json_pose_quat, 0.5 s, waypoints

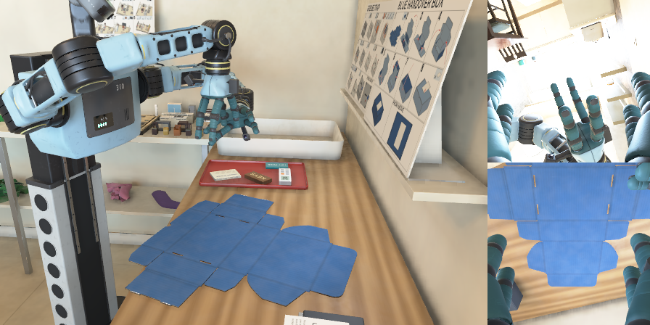R 475 -14 327, 0 0 -100, 0 100 0, 112, tips 19 -66 131, 19 66 131, -19 66 131, -19 -66 131. L 463 82 295, 28 -95 -17, 92 21 31, 112, tips 19 66 131, 19 -66 131, -19 -66 131, -19 66 131. Base. Camera 932 -855 592, -39 85 -35, 91 42 1
{"right": {"position": [0.475, -0.014, 0.327], "rotation": [0.001, 0.000, -1.000, 0.001], "gripper": 0.112, "thumb": [0.019, -0.066, 0.131], "index": [0.019, 0.066, 0.131], "middle": [-0.019, 0.066, 0.131], "ring": [-0.019, -0.066, 0.131]}, "left": {"position": [0.463, 0.082, 0.295], "rotation": [0.572, 0.551, 0.529, -0.298], "gripper": 0.112, "thumb": [0.019, 0.066, 0.131], "index": [0.019, -0.066, 0.131], "middle": [-0.019, -0.066, 0.131], "ring": [-0.019, 0.066, 0.131]}, "base": [0.000, 0.000, 0.000]}

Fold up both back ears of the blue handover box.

{"right": {"rotation": [0.000, 0.000, -1.000, 0.001]}, "left": {"position": [0.592, 0.064, 0.195], "rotation": [0.428, 0.180, 0.844, -0.268]}}
